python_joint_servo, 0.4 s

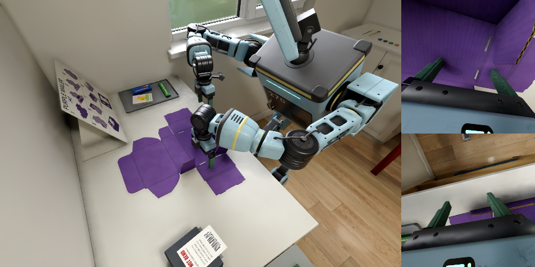R joints 143 67 -103 134 100 -85 73, 382 -263 870, 1 6 -100, 11 99 6, 84. L joints 121 2 -86 69 -94 93 -120, 562 -35 835, 1 0 -100, 11 99 0, 109. Torso joints 304. Base. Camera 872 386 1512, -40 -56 -72, -81 59 -1
right.servo_j([2.497, 1.167, -1.803, 2.346, 1.737, -1.476, 1.266])
right.gripper.move(0.084)
left.servo_j([2.120, 0.039, -1.495, 1.210, -1.637, 1.625, -2.086])
left.gripper.move(0.109)
torso.move(0.304)
base.move(0.000, 0.000, 0.000)

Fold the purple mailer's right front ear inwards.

right.servo_j([2.492, 1.160, -1.802, 2.325, 1.736, -1.476, 1.252])
right.gripper.move(0.046)
left.servo_j([2.108, 0.033, -1.506, 1.200, -1.644, 1.617, -2.090])
left.gripper.move(0.110)
